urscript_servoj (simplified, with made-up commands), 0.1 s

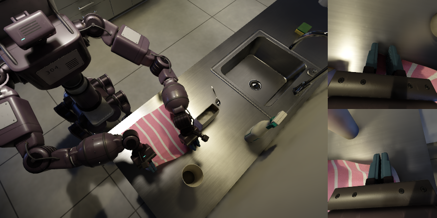R joints 83 26 -67 77 -153 73 76, 787 23 84, 77 -2 -64, -3 -100 0, 2. L joints 62 40 -36 70 38 -62 -148, 843 255 23, 64 -2 -77, -2 -100 1, 19. Torso joints 212. Camera 886 -2 925, -30 28 -91, 67 74 0
right: servoj([1.4571, 0.4578, -1.1701, 1.3504, -2.6686, 1.2707, 1.3226])
right: rq_move(249)
left: servoj([1.0767, 0.6897, -0.6233, 1.2205, 0.6575, -1.0824, -2.5818])
left: rq_move(202)
set_torso([0.212])

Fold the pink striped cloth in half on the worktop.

right: servoj([1.4591, 0.4577, -1.1693, 1.3493, -2.6678, 1.2709, 1.3213])
right: rq_move(240)
left: servoj([1.0766, 0.6878, -0.6248, 1.2115, 0.6629, -1.0811, -2.5874])
left: rq_move(229)
